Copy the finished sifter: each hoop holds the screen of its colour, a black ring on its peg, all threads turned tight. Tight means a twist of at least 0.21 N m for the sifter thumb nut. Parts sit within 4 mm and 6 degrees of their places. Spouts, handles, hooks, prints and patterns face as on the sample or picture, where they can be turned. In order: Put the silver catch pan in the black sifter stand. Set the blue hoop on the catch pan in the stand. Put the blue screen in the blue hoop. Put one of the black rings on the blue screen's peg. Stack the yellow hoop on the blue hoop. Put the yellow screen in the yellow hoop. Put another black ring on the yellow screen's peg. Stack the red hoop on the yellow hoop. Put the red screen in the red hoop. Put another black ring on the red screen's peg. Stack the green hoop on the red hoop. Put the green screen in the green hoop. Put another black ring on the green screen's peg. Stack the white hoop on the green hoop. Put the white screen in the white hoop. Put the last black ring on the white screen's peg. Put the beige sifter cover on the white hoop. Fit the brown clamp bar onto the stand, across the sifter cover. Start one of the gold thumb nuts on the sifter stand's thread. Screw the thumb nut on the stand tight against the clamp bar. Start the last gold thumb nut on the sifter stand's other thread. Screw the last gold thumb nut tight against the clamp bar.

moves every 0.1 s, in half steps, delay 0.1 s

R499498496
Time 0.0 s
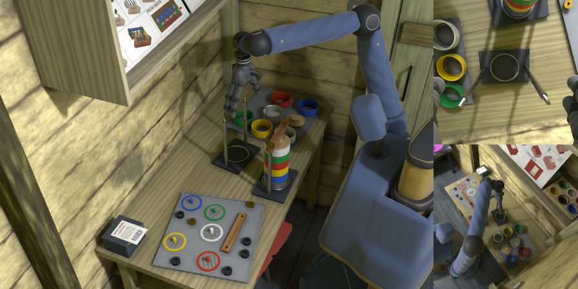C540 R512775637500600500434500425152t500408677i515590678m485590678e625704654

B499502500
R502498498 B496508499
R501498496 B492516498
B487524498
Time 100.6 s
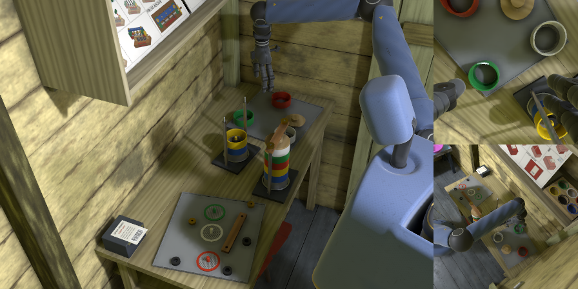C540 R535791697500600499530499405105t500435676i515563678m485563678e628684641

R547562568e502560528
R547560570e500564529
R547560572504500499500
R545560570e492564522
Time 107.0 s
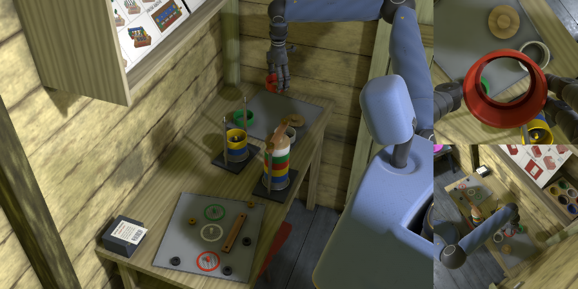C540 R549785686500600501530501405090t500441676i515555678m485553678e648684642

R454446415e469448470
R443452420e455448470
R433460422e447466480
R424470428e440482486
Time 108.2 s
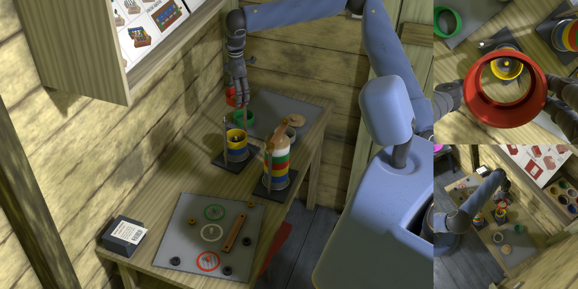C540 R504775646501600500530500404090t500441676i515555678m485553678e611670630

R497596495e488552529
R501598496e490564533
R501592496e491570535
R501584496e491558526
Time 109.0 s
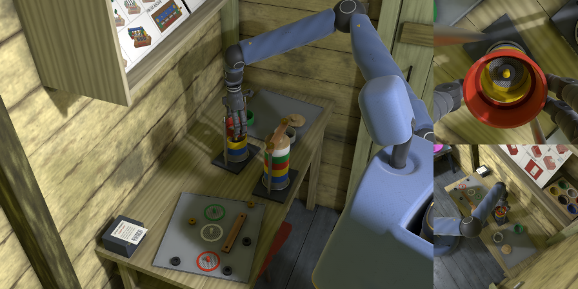C540 R502812645500600500530500405090t500441676i515555678m485553678e606691640

R502504498
hold
hold
hold
R499500496
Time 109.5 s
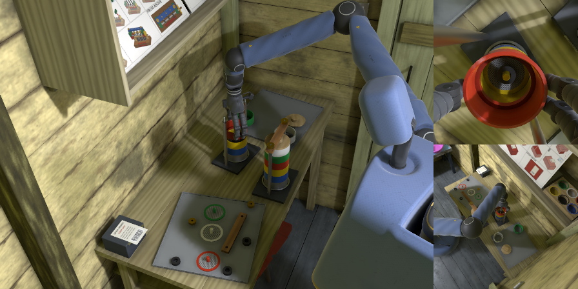C540 R503814645500600500530500405090t500441676i515555678m485553678e606693641

R499502494
R499502494
R499502496
R499504496
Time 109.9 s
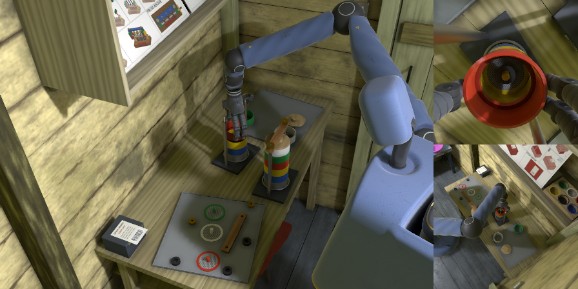C540 R502815645500600500530500405090t500441676i515555678m485553678e605693641

R501506496
R502506498
R500506498
R499506496
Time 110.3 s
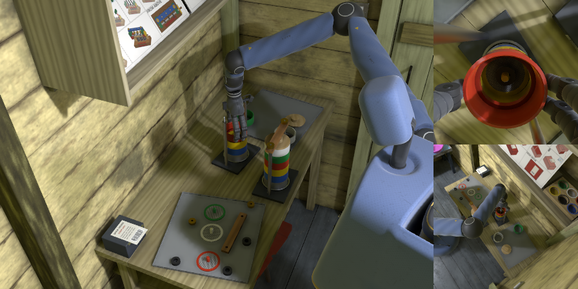C540 R502817645500600500530500405090t500441676i515555678m485553678e605694641

R499506496
R502506498
R502496498
hold
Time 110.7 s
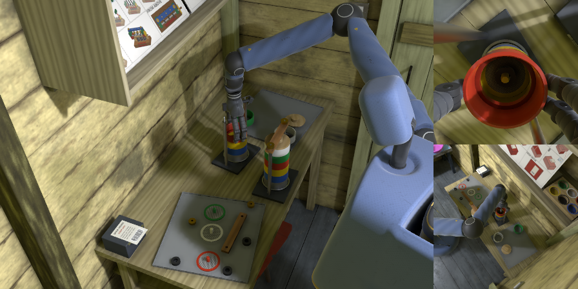C540 R502819645500600500530500405090t500441676i515555678m485553678e605695642

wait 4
Rt500511500i500491499m500491499
Rt500505500i500496500m500496500
R499498496500498500500t500499500i500501500m500501500
R499494496t500498500i500502500m500502500
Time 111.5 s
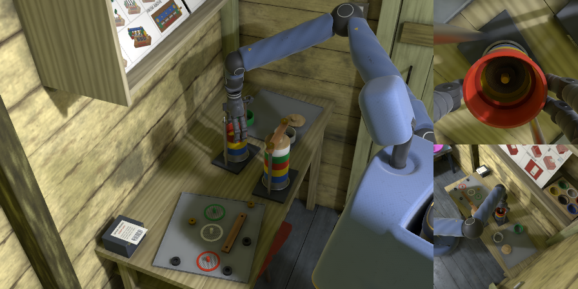C540 R502819645500600500530500405091t500441676i515555678m485554678e605695642

R500480498500502500500t500497500i500503500m500503500
R500462498t500496500i500504500m500504500
R501436496t500494500i500507500m500508500
R502414498t500507500i500495500m500496500
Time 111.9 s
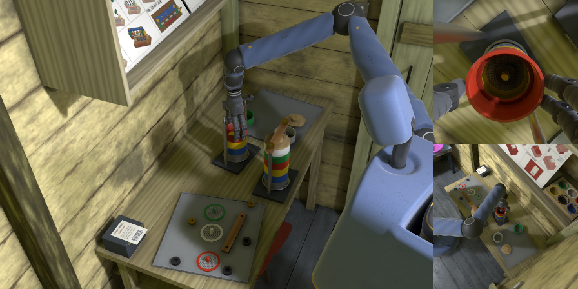C540 R502815645500600500530500404097t500437676i515558678m485557678e606693641

R500398498t500516500i500488500m500489500e508450478
R499392496t500515500i500488500m500489500e503446473
R498390490t500509500i500488500m500488500e501448473
R496398480t500509500i500488500m500488500e498448470
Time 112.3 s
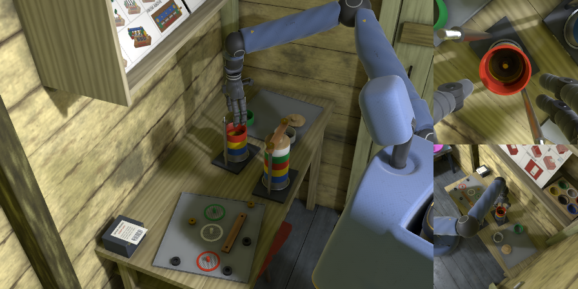C540 R502794645499600500529500404079t500448677i515551678m485551678e609682636

R488418453t500510500i500488500m500488500e489436457
R483440426t500511500i500488500m500488500e481444457
R481468406t500512500i500488500m500487500e476472474
R477494397t500512500i500488500m500487500e472494485
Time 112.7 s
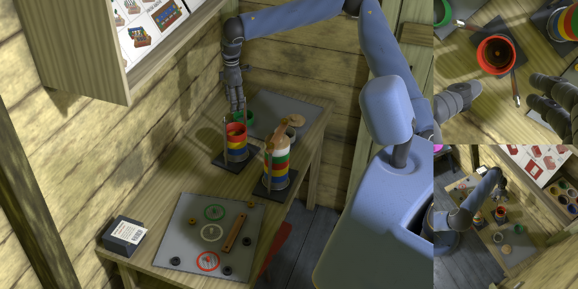C540 R500776635500600500529500404056t500459677i515537678m485537679e608669628

R476510393t500512500i500488500m500487500e467504490
R478518394t500512500i500489500m500494500e464508493
R478524394t500505500i500494500m500494500e460512494
R479530396t500505500i500496500m500496500e456516495
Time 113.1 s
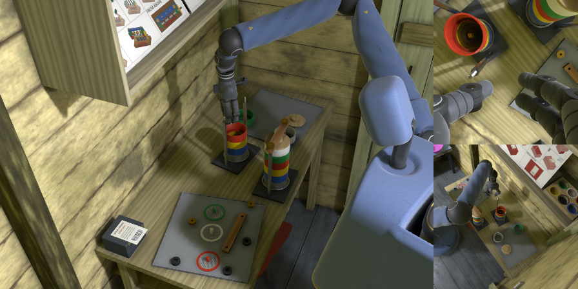C540 R495777612500600501529501404027t500474677i515523678m485523679e601667624

R479536396t500502499i500498499m500497499e452520494
R480540400t500506498i500495498m500495498e450522494
R480546402t500502499i500498499m500498499e445526493
R480546404t500505499i500496499m500495499e443528489
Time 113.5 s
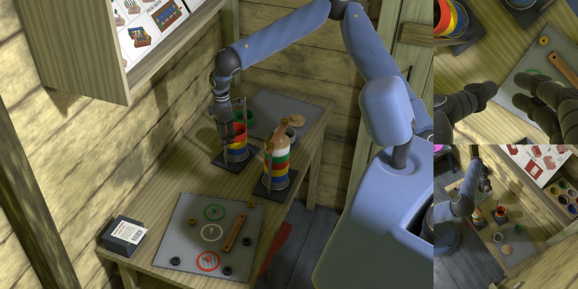C540 R490786590500600501529501404017t500479676i515519678m485519678e590670622

R480548402t500507497i500494498m500493498e440530488
R480546402t500509497i500493498m500493498e438530484
R480546404t500497502i500504501m500504501e437530480
R480548404e434532477
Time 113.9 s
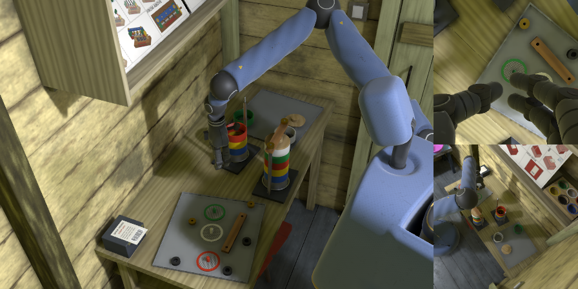C540 R485797569501600501529501404004t500486673i515513676m485512676e576675617

R480550404t500493503i500506502e433534473
R480546404m500503501e432534469
R480548402i500501501e432534465
R480548404e431536461
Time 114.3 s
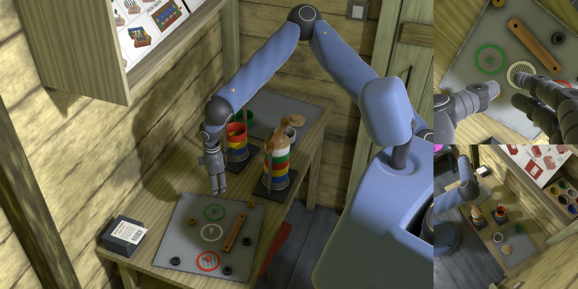C540 R481808549501600501529501404015t500480676i515518677m485518678e560682610

R480548404e430556467
R480546404
R482550404
R483550406498500502500
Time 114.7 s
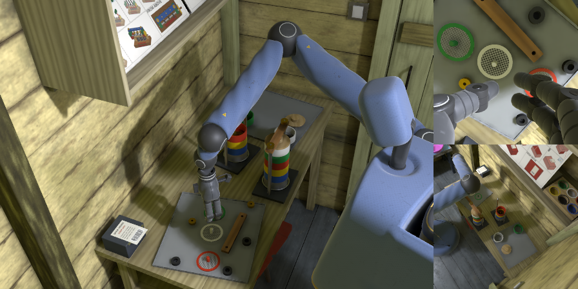C540 R476819528501600501529501404016t500480676i515519678m485519678e544691600

R482550414
R485552426
R488552443e457542462
R494548462e470536475
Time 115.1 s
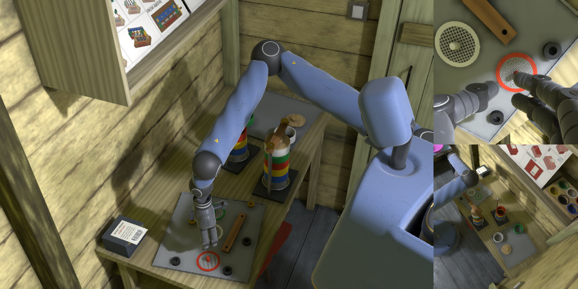C540 R472831509500600500529500404016t500480676i515519678m485519678e530701589

R498538482e484528491
R501526496
hold
R502500498
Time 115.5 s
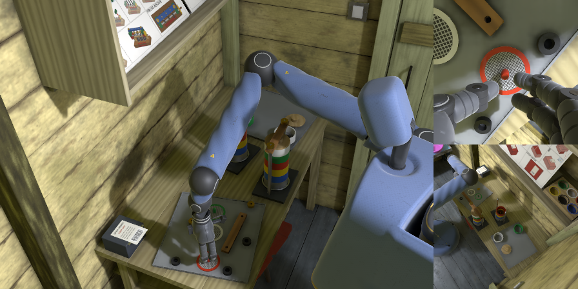C540 R471840504500600500530500404016t500480676i515519678m485519678e525707584

R502498498
hold
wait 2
R502498500
R502500502
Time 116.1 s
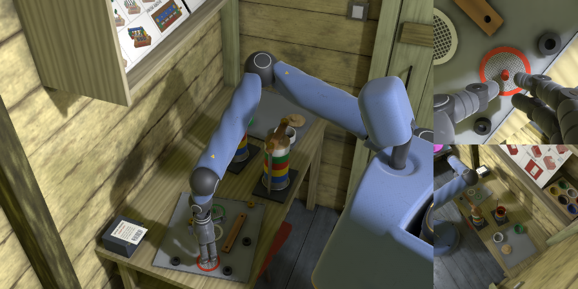C540 R471841504500600500530500404016t500480676i515519678m485519678e525707585

hold
hold
hold
R500502498
R500508500
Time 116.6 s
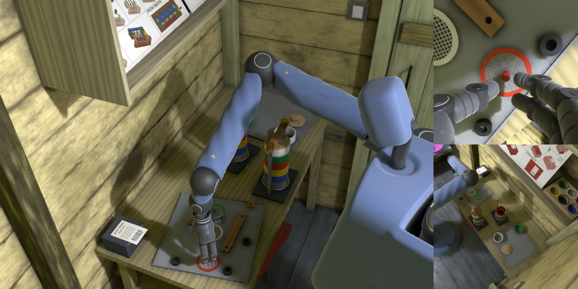C540 R471841505500600500530500404016t500480676i515519678m485519678e526708585

R500514502
R500518502
R500518500
R500518500
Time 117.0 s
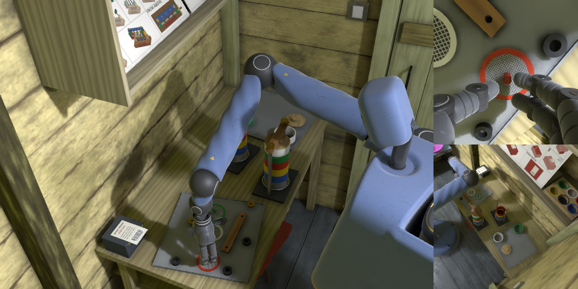C540 R471844505500600500530500404016t500480676i515519678m485519678e525710585

R502514498
R502510498t500504500i500495500m500496500
R502506498t500505500
Ri500494500m500495500
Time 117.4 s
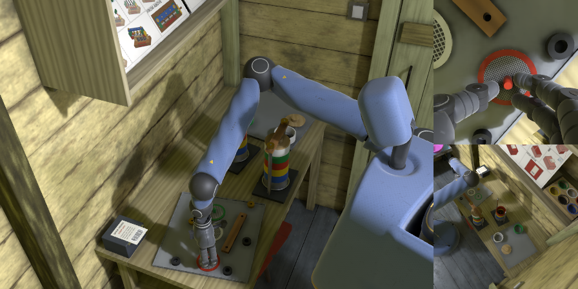C540 R471848505500600500530500404015t500481676i515518678m485518678e524712585

Rt500505500i500494500m500495500
Rt500505500i500494500m500495500
Rt500499500i500499499m500495500
Ri500500499m500495500
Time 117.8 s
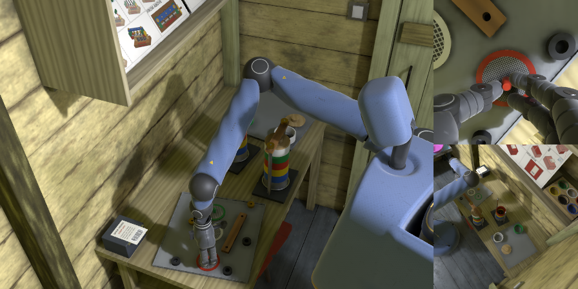C540 R471848505500600500530500404005t500485677i515513679m485512678e524713585

Rt500503499i500496499m500500499
Rt500507498i500494499m500499499
Rt500509498i500493498m500499499
hold
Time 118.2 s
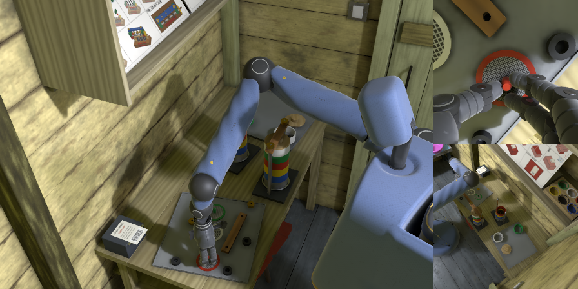C540 R471848505500600500530500404003t500485677i515513679m485509677e524713585

Rt500506498i500492497
Ri500492497
R500496498
R500482498
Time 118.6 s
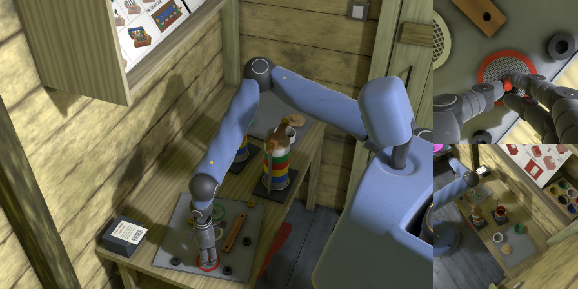C540 R471848505500600500530500404001t500487677i515514679m485508677e524713585

R502464502
R504440511e520458510
R505422524
R509416545500500498500
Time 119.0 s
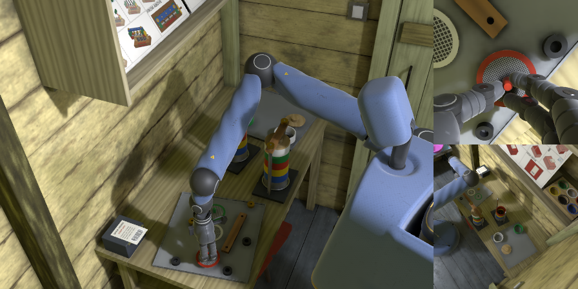C540 R471841506500600500530500404001t500487677i515514679m485508677e527707586

R516424568
R517432582
R518438586e564454554
R520442588
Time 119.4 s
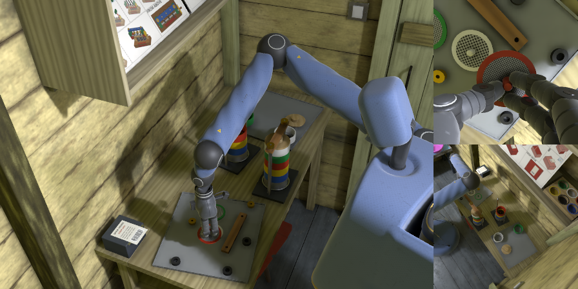C540 R474824520500600500529500404001t500487677i515514679m485508677e539696597

R520440586
R518440586502500500500
R518442588
R518444586e566466535
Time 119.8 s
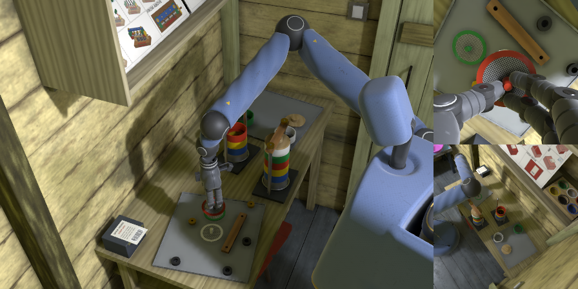C540 R478811540500600500530500404001t500487677i515514679m485508677e555687609

R518442586e567464529
R518440586e565468528
R518440588e565472528
R518442586e562474522
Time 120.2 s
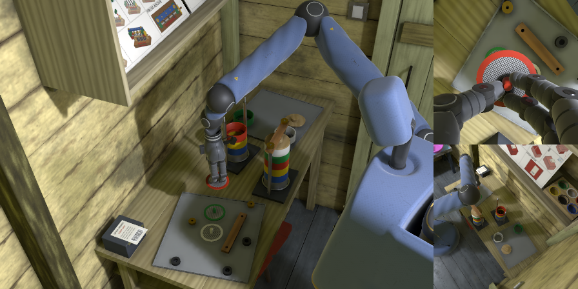C540 R483798560500600500530500404001t500487677i515514679m485508677e571679616

R518442586e559476519
R518442588e557476517
R518444588e553472510
R518448590e551454492
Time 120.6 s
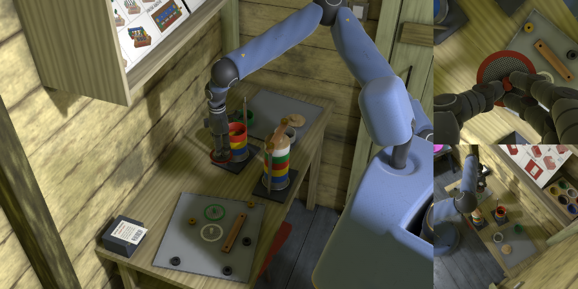C540 R487785580500600499530499404001t500487677i515514679m485508677e585673621

R519452592e549454488
R519456594e543474499
R522464598
R523472602
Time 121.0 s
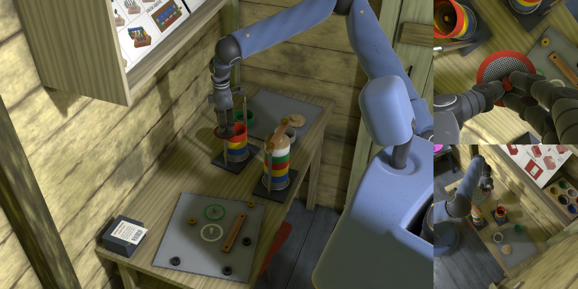C540 R491775601500600499529499404001t500487677i515514679m485508677e597664621

R521480602504500499500
R520488600e518502509
R520498598e514506509
R521518594
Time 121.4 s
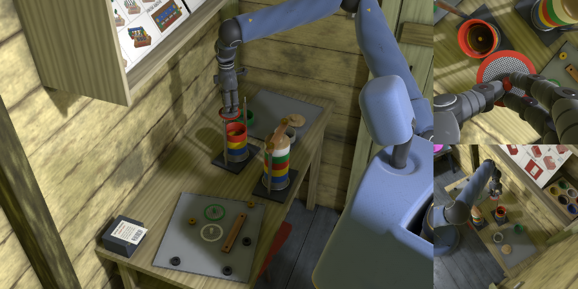C540 R497771625500600499530499404001t500487677i515514679m485508677e605664623

R519542584
R514570558
R506590529e492564540
R502598508e488566539
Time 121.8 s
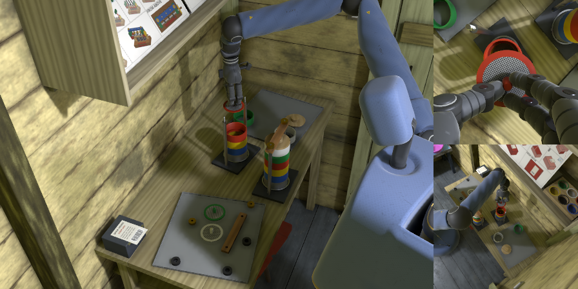C540 R500780643500600499530499404001t500487677i515514679m485508677e607670629

R500590498e488556529
R501576494e488546523
R501560494e489540518
R501540496e493530514
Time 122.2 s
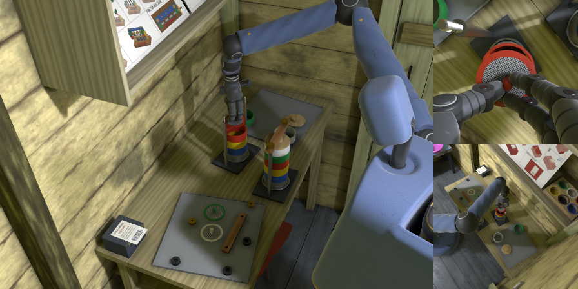C540 R501801645500600500530500404001t500487677i515514679m485508677e605682635

R502526498e494522509
R502510498
hold
R499496496
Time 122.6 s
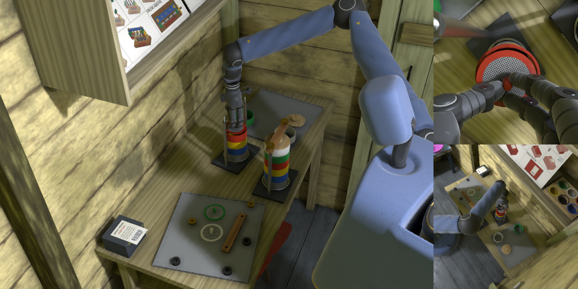C540 R501808645500600500530500404001t500487677i515514679m485508677e604686637

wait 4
R499496496
hold
hold
hold
R501502496
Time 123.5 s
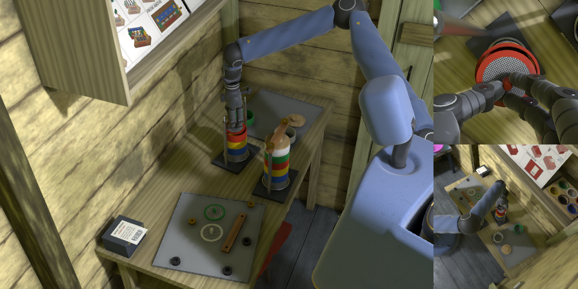C540 R501808645500600500530500404001t500487677i515514679m485508677e604686637

R503506495
R504512497
R502516498
R502520498
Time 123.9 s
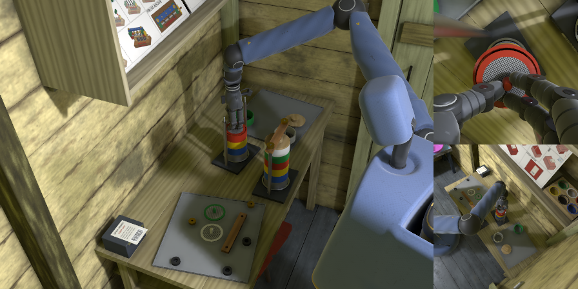C540 R501810645500600500530500404001t500487677i515514679m485508677e604687638

R500522498
R499520496
R499516496e497530513
R501512496e499534515
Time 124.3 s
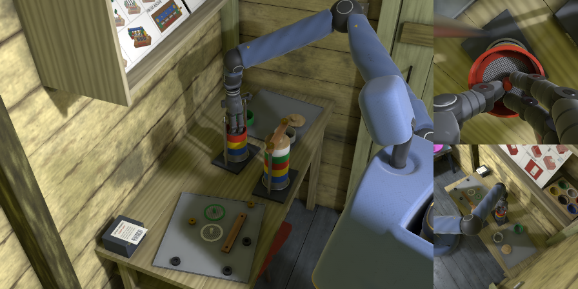C540 R501815645500600500530500404001t500487677i515514679m485508677e603690639

R502510498e500530512
R500504498e500520508
hold
hold
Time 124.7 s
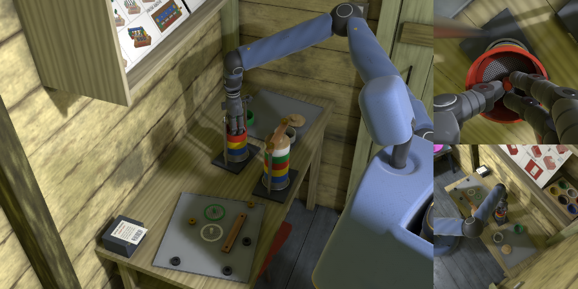C540 R501818645500600500530500405001t500487677i515514679m485508677e604695641

hold
Rt500502499i500496498
R502496498500498500500t500499500i500499500
Rt500498500i500501500m500502500
Rt500497500i500503500m500503500
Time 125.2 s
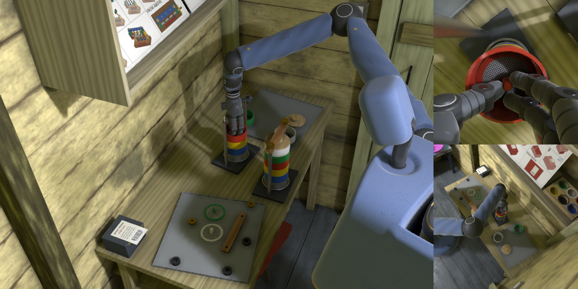C540 R501817645500600500530500405002t500486677i515514679m485508677e604695641

R499498496t500497500i500504500m500505500
R499494496t500497500
R500480498500502500500
R500462498
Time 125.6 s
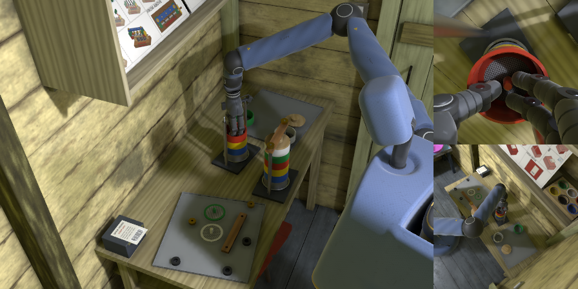C540 R501817645500600500531500405009t500483677i515518680m485512677e604695641

R501438496i500500499m500502501
R499416496t500497500i500502499m500506501
R500400498t500489500i500510499m500514501e504452479
R499396496m500514500e503448475
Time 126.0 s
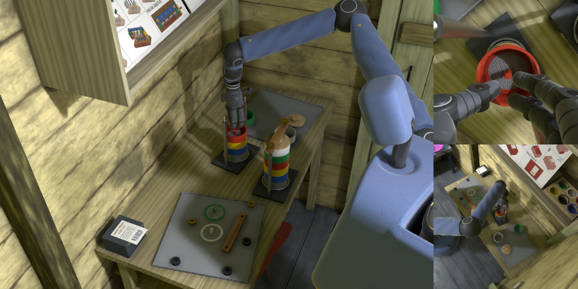C540 R501805645500600500530500404012t500481677i515518679m485514677e607689639

R500396490m500510500e503452475
R500404478t500497499e500452471
R502422449500502498500e500438461
R504442418500506498500e501444465
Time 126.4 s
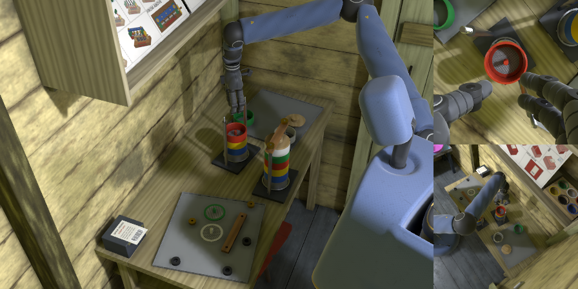C540 R501783643499600500530500404034t500471677i515528678m485528678e609677633

R506464399500508500500e502470481
R507484394500508500500e500490492
R509494394498508498500e495496495
R506498391498508498500
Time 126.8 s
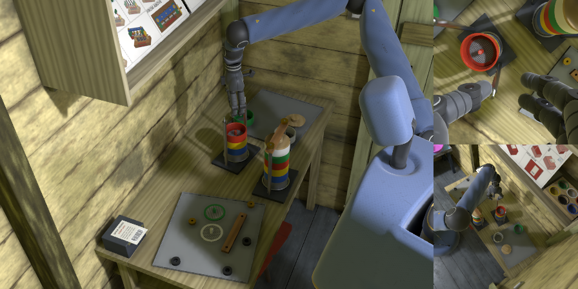C540 R502775623500600501524501403035t500471676i515528678m485528678e610667627

R506504391498510500500
R506510391498510500500
R507518394498510500500e475506497
R507528394498512498500e469508496
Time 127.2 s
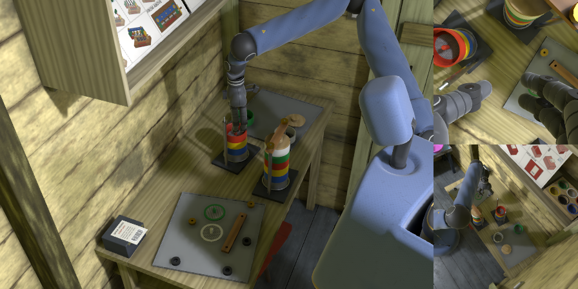C540 R504776599500600501517501402035t500471676i515528678m485528678e607667626

R505536397498512498500e463518499
R504544401498510500500e457526501
R506552407498510500500e454528503
R507560413498512500500e449532502
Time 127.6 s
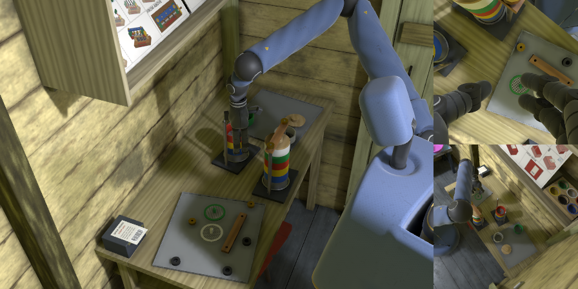C540 R505784577500600501509501400035t500471676i515528678m485528678e599669624

R506566417498512500500e445538501
R506570419498510500500e441544500
R506572421498510500500e438546496
R505574423498512500500e435548493
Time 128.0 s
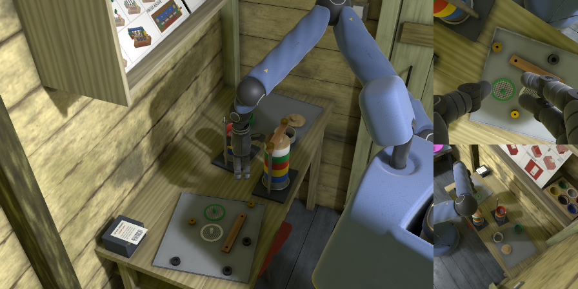C540 R506799559500600501500501400035t500471676i515528678m485528678e585675623

R505574423498512500500e431550490
R507574423498510500500e430552486
R507574423498508500500e429554480
R506574427500508500500e428556478
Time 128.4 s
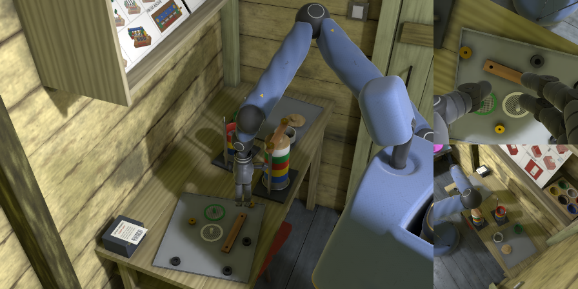C540 R507816543500600500491500400035t500471676i515528678m485528678e568685619

R505572434500508500500e432558477
R504570442498508500500e440560477
R504564458498506502500e456554486
R503552475500504502500
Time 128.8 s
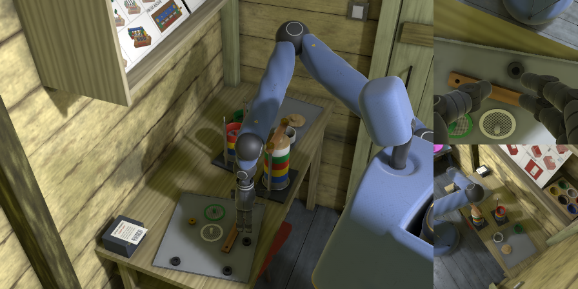C540 R508833529501600500485500401035t500471676i515528678m485528678e552697613

R501538485
R501524494
R502512498
hold
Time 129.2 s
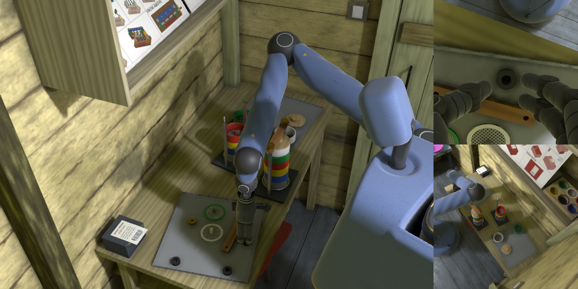C540 R508842525500600500483500401035t500471676i515528678m485528678e547705611

hold
R500502498500502500500
R500508498
R500514500500500500500
